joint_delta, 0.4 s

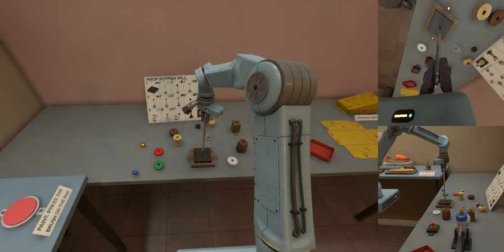R joints 3 33 20 86 -33 74 44, 606 87 268, 1 0 -100, 71 70 0, 10. Torso joints 570. Camera 24 181 738, 75 -3 -66, -5 -100 0

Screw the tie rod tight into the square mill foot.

R423488374498576493963490
